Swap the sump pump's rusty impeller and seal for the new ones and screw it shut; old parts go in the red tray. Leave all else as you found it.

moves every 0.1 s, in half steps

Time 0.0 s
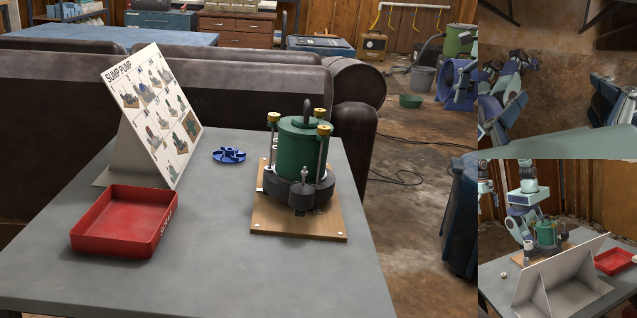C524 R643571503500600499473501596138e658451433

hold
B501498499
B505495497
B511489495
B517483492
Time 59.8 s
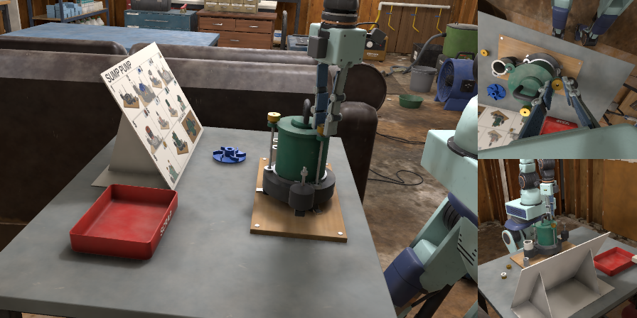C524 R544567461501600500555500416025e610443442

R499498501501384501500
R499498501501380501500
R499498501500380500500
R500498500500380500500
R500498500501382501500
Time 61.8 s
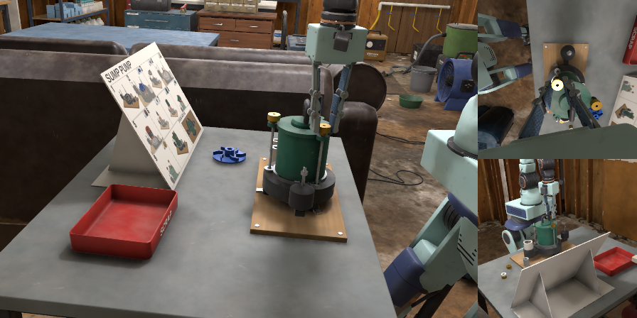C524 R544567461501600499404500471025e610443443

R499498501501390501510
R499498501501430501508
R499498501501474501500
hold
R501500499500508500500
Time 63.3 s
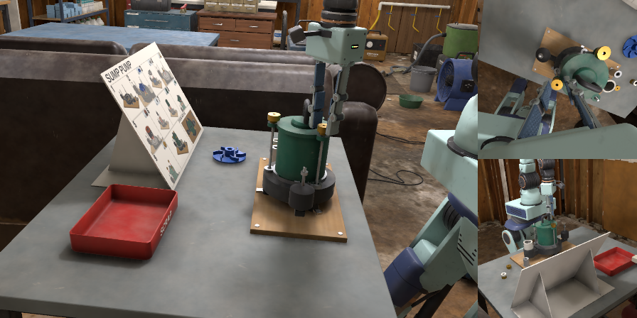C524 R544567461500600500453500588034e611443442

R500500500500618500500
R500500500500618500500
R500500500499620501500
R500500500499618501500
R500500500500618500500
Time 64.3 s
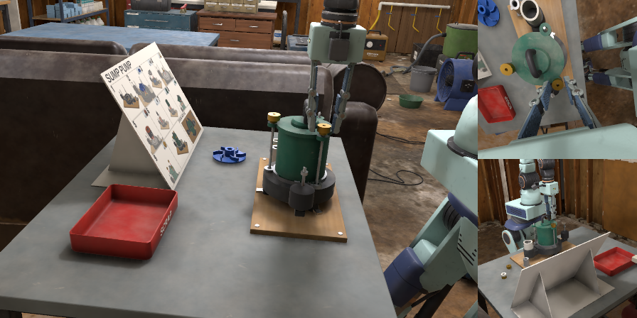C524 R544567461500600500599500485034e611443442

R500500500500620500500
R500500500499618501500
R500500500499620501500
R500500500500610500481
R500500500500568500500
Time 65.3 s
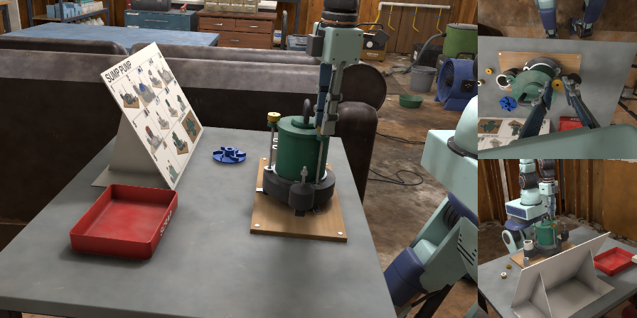C524 R544567461500600500521500402025e611443442

R499498501500450500500
R499498501500406500500
R499498501500384500500
R499498501500382500500
R499498501500382500500
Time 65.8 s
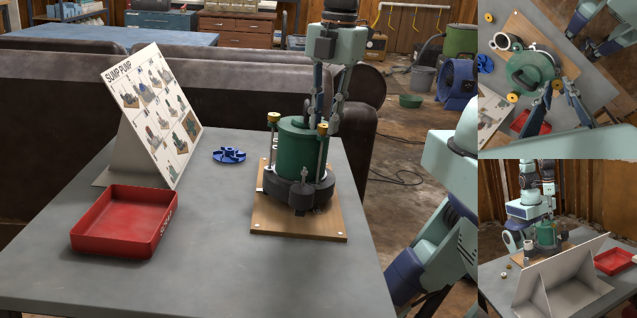C524 R544567461500600500585500447025e611443442

R499498501500380500500
R499496501500380500500
R499496501501380501500
R499496501501382501500
R499496501501382501500
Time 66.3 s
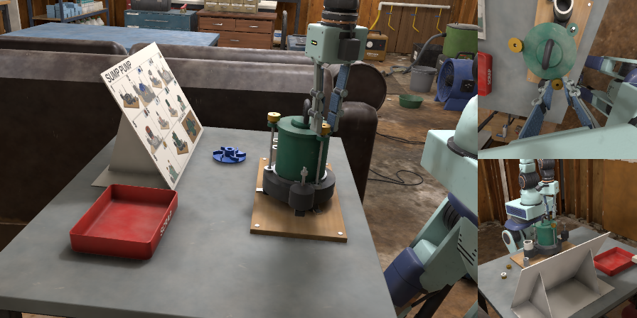C524 R544567461500600500585500552025e611443442

R499496501501380501500
R499496501501380501500
R499494501501384501500
R499494501501382501500
R499494501501380501500
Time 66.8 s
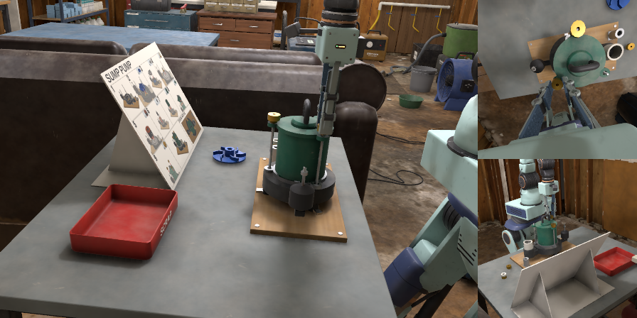C524 R544567461500600499491501600025e611443442

R499494501501382501500
R499494501501382501500
R499494501501382501500
R500492500501380501500
R500492500501382501500
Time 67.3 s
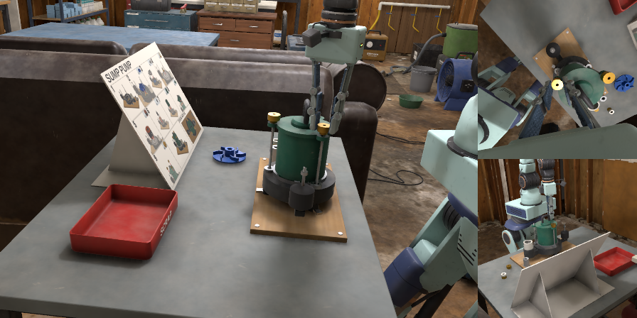C524 R544567461501600499406501535025e611443443

R500492500501384501500
R500492500501382501500
R500492500501382501500
R500500500500390500500
R501502501500432500500
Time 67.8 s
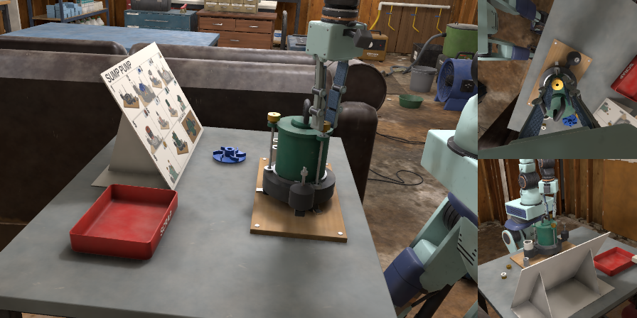C524 R544566461500600500425500434025e612443443

R501500501500476500500
R500500500
hold
R500498500
R500490500500506500500
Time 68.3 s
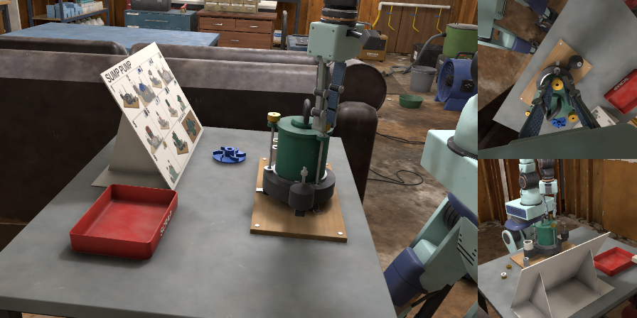C524 R544566461500600500432500426025e612443443

R500476500500512500500
R497444506500528500500
R490418512500544500500
R476418530500554500500
R461440546500558497500
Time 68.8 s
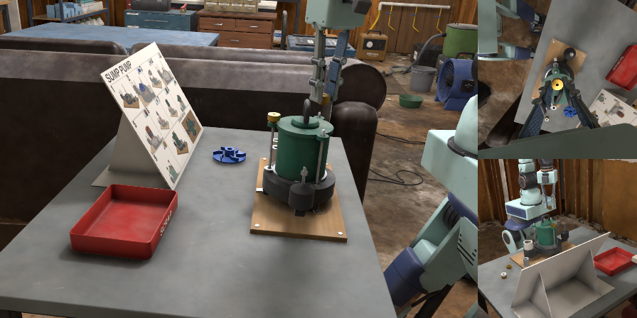C524 R542550464499600500413499450025e618443442

R442472564499568499500
R433502575500576500500
R430522583501570501500
R428532584501560501500
R428538582501556501500
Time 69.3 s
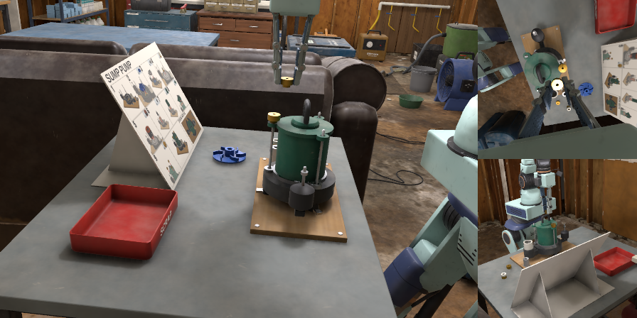C524 R524550484501600499401501511025e595446446

R428544579501558501500
R436558575501562501500
R445572564503564503500
R458588546503562503500
R470602533501562501500e424550512
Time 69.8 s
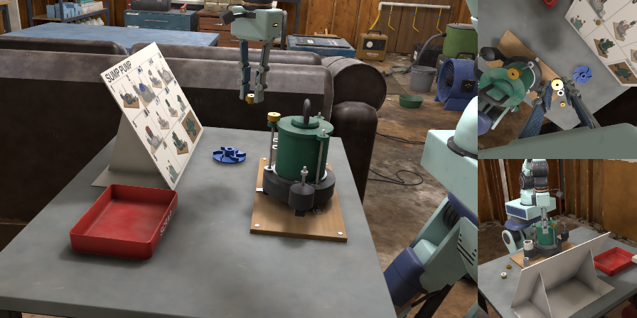C524 R508568501501600499423501564025e569458454

R482610519501558501500
R493612507501554501500
R500614500501552501500
R501614499501552501500
R500604497501548501500
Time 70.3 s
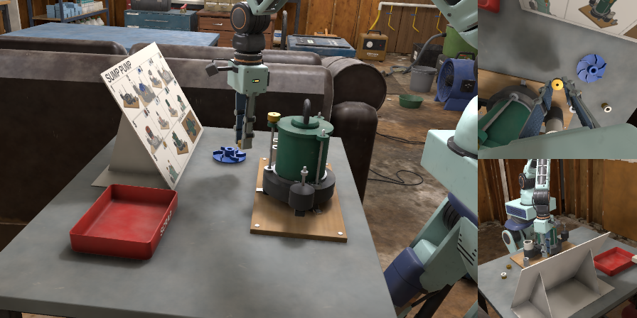C524 R506598504501600500465501594025e552472456

R500590500501542501500
R500562500501530501500
R500534500500516500500
R501516499500506500500e490512495
R500508500500502500516
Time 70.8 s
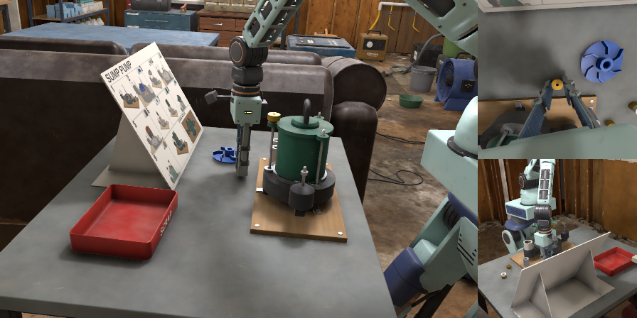C524 R506613504500600500488500599025e545480458

R500504500
hold
hold
hold
hold
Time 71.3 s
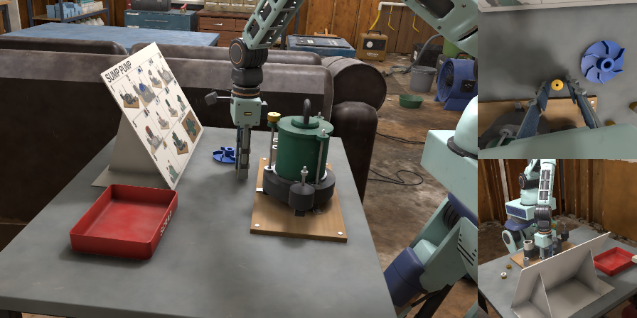C524 R506614504500600500488500599042e545481457

R500480500500520500500
R500456500500544500500
R499426499499574501500
R500408497499596501500
R501398499500606500500
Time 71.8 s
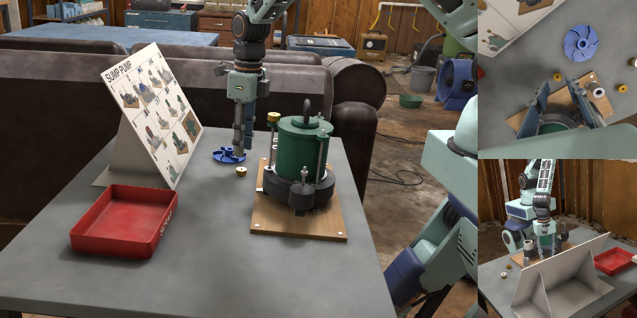C524 R506597504500600500547500588042e548475450

R501396499500610500500e517476444
R500396500500612500500e514482447
R500402497499610499500e512484454
R505412490499612499500e510488458
R509430483500608500500e511494455
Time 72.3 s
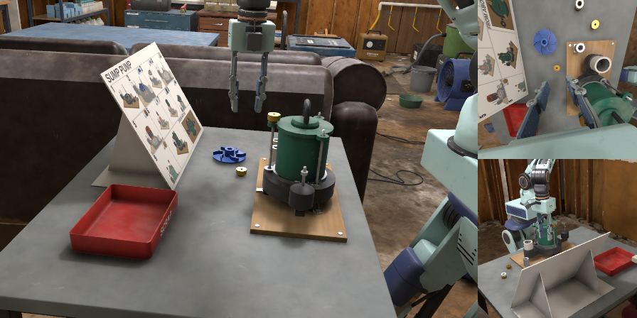C524 R507571503500600500600500503042e553469437

R514444474500604500500e512494451
R519454464499602499500e512494448
R526466449499602499500e517496436
R536478435500604500500e523498422
R542492424500604500500e527504413
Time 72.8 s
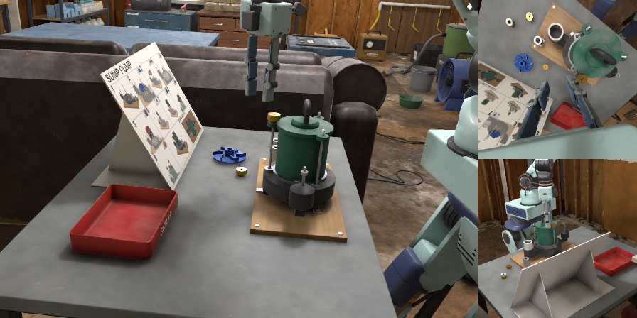C524 R514560490500600501559501419042e558467420

R542502424497598500500e524512413
R533508438499576499500
R523508457499552499500
R511506479499526499500
hold
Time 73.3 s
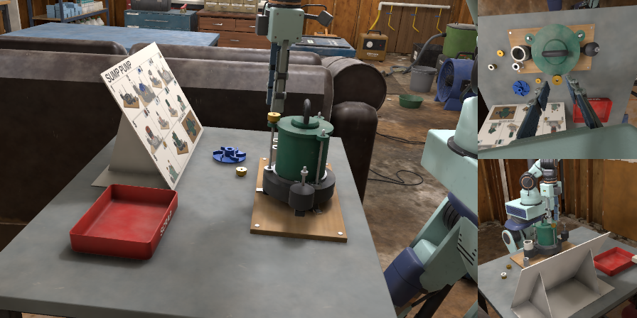C524 R520562477500600500511500401042e563470404

hold
hold
hold
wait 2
R500502500500540500500
R500506500500582500500
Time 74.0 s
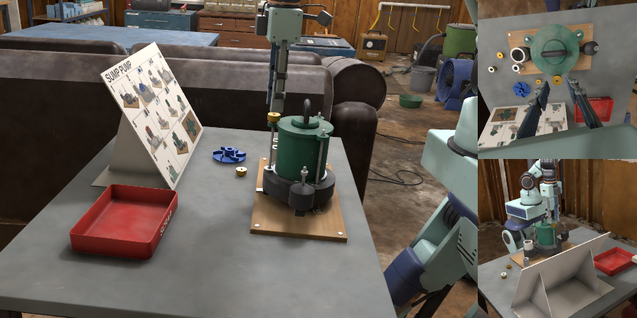C524 R520562478500600500500500400042e562471403

R500508500500600500500
R501510501500596500500
R501520501500562500500
R500528500500522500500e483524494
R500524500
